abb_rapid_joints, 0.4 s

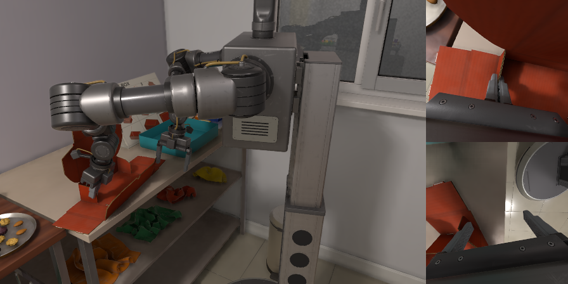R joints 81 23 -111 125 -65 -31 102, 388 -125 40, 16 16 -98, -98 12 -14, 110. L joints 87 18 -118 95 -53 -26 -24, 578 135 41, 39 -5 -92, -12 -99 0, 2. Torso joints 819. Base. Camera -32 982 649, 20 -89 -40, -98 -22 -1
T_ROB_R: MoveAbsJ [80.6,23.4,-111.3,124.5,-65.3,-31.1,102.5], vmax, fine, tool0;
T_ROB_R: g_MoveTo 109.9;
T_ROB_L: MoveAbsJ [86.9,18.1,-117.7,94.6,-52.7,-26.0,-23.7], vmax, fine, tool0;
T_ROB_L: g_MoveTo 1.8;
Set_torso [818.6];
Set_base [0.0,0.0,0.0];

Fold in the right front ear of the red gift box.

T_ROB_R: MoveAbsJ [83.3,17.2,-107.6,114.3,-65.9,-23.2,100.0], vmax, fine, tool0;
T_ROB_R: g_MoveTo 110.0;
T_ROB_L: MoveAbsJ [85.3,17.3,-118.2,90.9,-50.7,-24.6,-26.7], vmax, fine, tool0;
T_ROB_L: g_MoveTo 0.0;
